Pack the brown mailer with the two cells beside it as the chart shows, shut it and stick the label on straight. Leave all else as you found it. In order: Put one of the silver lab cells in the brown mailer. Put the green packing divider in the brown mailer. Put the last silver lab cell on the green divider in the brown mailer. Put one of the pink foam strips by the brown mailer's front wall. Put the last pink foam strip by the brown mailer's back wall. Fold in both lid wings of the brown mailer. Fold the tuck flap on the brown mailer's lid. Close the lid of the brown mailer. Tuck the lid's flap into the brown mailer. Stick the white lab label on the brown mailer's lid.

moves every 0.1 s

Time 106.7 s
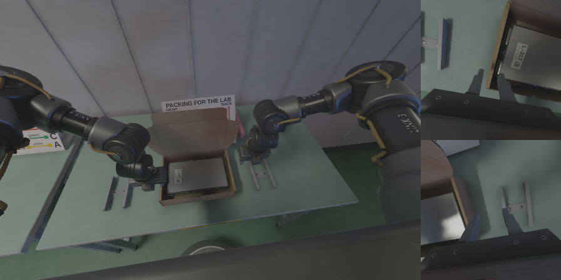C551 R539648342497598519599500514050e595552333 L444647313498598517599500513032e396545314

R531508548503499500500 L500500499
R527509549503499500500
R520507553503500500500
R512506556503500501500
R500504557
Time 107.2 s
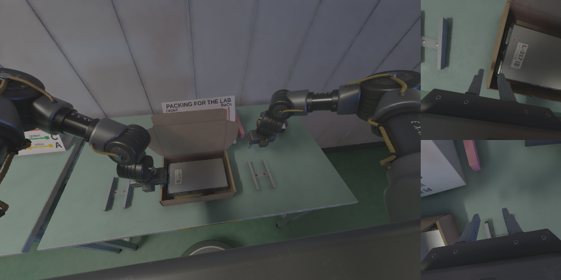C551 R551653368496597523599500515050e601555330 L444648313498598517599500513032e396546315

R491502556503499500500
R483501555503499500500e461503515
R479502553503500500500e456505514
R479503544e457508511
R483504532502500500500e465508507
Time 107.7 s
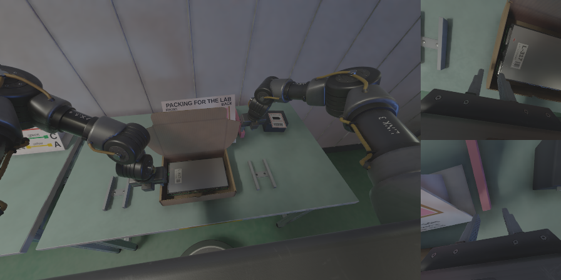C551 R544653395496596526599500516050e583556336 L444646313498598517599500513032e396545315

R490503517
R496501506
hold
hold
hold
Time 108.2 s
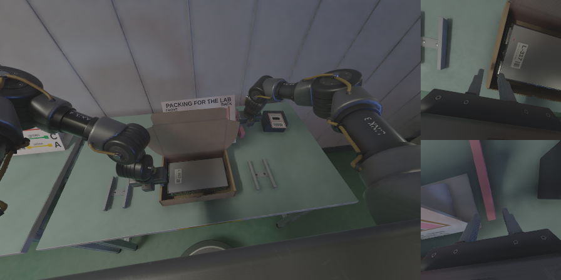C551 R542654399495596527599500516050e577558337 L444647313498598517599500513032e396545315

R499510499
R499520499
R499523499
R499518500
R500510500
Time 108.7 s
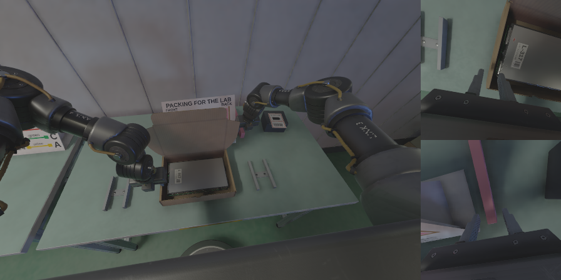C551 R541662399495596527599500516050e575563337 L444647313498598517599500513032e396545315

hold
R500500500
R500500499500500500465
hold
hold
